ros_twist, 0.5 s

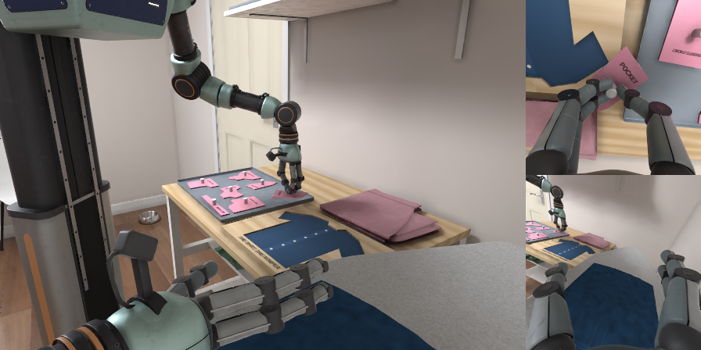R 428 -308 255, 42 90 -7, 87 -39 29, 126, tips 0 -75 146, 12 74 147, -12 74 147. L 332 426 89, 2 1 -100, -75 66 -1, 5, tips 0 12 145, 12 -8 146, -12 -11 147. Base. Camera 516 -601 457, -24 92 -30, 97 25 -1

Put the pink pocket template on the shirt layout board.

right_twist: {linear: {x: 0.000, y: -0.001, z: 0.000}, angular: {x: 0.00, y: 0.00, z: 0.00}}
right_gripper: {position: 0.126}
right_thumb: {thumb_x: 0.000, thumb_y: 0.000, thumb_z: 0.000}
right_index: {index_x: 0.000, index_y: 0.000, index_z: 0.000}
right_middle: {middle_x: 0.000, middle_y: 0.000, middle_z: 0.000}
left_twist: {linear: {x: 0.064, y: -0.106, z: -0.045}, angular: {x: 0.01, y: -0.01, z: -0.40}}
left_gripper: {position: 0.000}
left_thumb: {thumb_x: 0.000, thumb_y: 0.000, thumb_z: 0.000}
left_index: {index_x: 0.000, index_y: 0.000, index_z: 0.000}
left_middle: {middle_x: 0.000, middle_y: 0.000, middle_z: 0.000}
cmd_vel: {linear: {x: 0.000, y: 0.000}, angular: {z: 0.000}}
